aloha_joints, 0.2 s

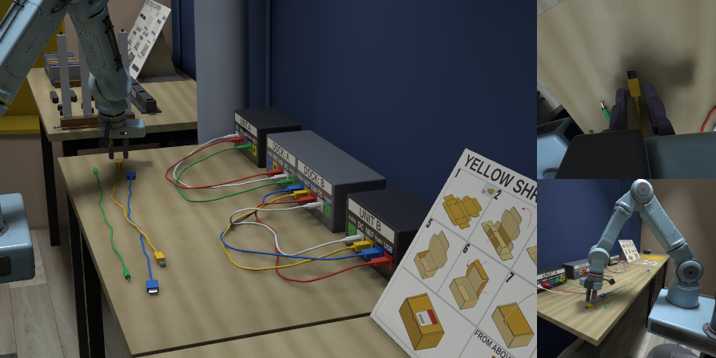R joints -14 33 26 122 -14 20 -43, 412 289 34, 3 26 -97, 99 -14 -1, 23. Torso joints 407. Base. Camera 125 -1620 608, 32 89 -32, 94 -34 0
[-0.250, 0.573, 0.456, 2.134, -0.250, 0.356, -0.753, 0.32, 0.407, 0.000, 0.000, 0.000]

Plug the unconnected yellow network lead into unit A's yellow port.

[-0.270, 0.603, 0.430, 2.144, -0.252, 0.305, -0.732, 0.32, 0.407, 0.000, 0.000, 0.000]
